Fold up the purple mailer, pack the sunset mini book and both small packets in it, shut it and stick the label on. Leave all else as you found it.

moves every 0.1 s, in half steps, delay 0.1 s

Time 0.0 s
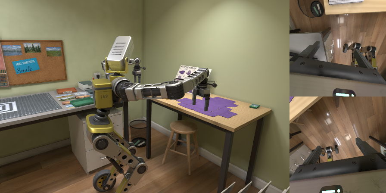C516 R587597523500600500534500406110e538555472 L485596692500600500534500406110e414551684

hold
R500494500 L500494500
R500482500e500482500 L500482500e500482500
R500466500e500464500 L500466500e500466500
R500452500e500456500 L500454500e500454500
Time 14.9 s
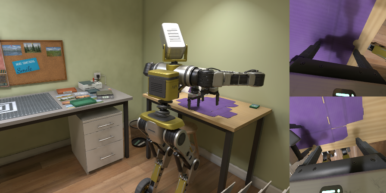C516 R622605571515598510559499419110e663549513 L605629610502600501419502442107e544576649

hold
hold
hold
L501524502497500503496
hold
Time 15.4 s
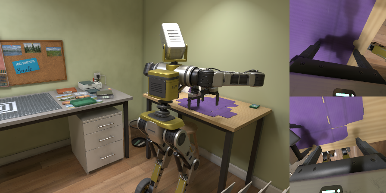C516 R622606571515598510559499419110e663549513 L605629610502600502419502442107e544576649

L501524502497500503496
R503500501
L499524503499500503496
hold
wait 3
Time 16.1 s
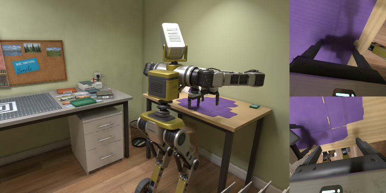C516 R622606571515598510559499419110e663549513 L605629610502600501419502442102e544576649

L501524502497500505500
L499524503492500509506
L498522501489500516500
L498518501482500523500
L499516503480500528500
L501514502479500530500
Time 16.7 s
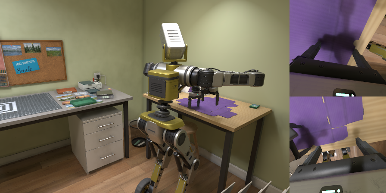C516 R622605571515598510559499419110e663549513 L605628610495600496419494442101e545575649

L501512502477500531506
L501510504475500534500
L499506503476500536496
L499506503477500533500
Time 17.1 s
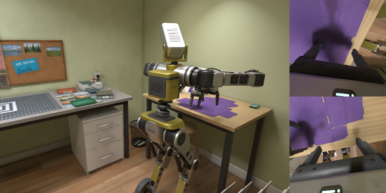C516 R622606571515598510559499419110e663549513 L607626611479597484422474443092e550574646

L499502503475500534496e536494475
L499502504475500534500e542482475
L499500503479500530496e542478475
L496504501486500522500
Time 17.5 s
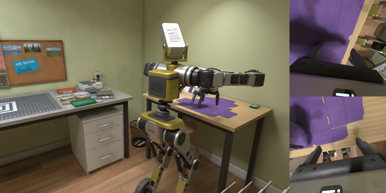C516 R622606571514598510559499419110e663549513 L608623612461588472429452449083e558571642

L496504499492500509496
L498490501503500495500e494484513
L501472504510500486496
L503472503511500488500
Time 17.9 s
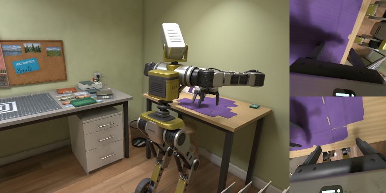C516 R622606572514598510559499419110e663549513 L608621612460587471430450449074e560568641

L503488501504500494496
hold
L500500500498500501496
hold
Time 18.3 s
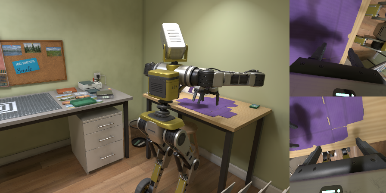C516 R622606571514598510559499419110e663549513 L609618613464589474427455448066e558565644

L500500500501500502496
hold
L500502500500500500496
hold
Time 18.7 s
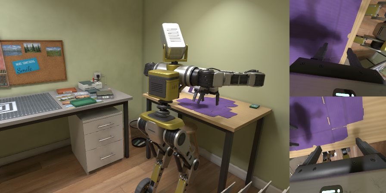C516 R622606571514598510559499419110e663549513 L609618613463589474428455448058e559565643

L498500501500500500496
hold
L500500500500500500496
hold
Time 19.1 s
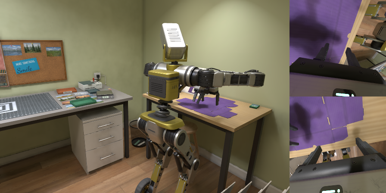C516 R622606571514598510559499419110e663549513 L608618613463589474428455448050e558565644

L500502500500500500496
hold
L500500500500500500496
hold
